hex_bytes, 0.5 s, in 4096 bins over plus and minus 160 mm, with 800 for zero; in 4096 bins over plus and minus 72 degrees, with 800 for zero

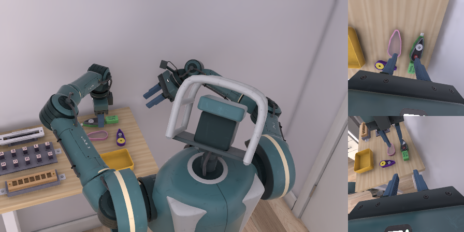R 15 1166 1280, -75 64 -19, -25 0 97, 40. L -154 1206 1205, 0 100 1, -23 -1 97, 45. Base. Camera 1260, 7 69 72, 100 -9 0

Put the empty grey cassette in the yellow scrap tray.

800800800800800800A388009458008068007F8966800800800
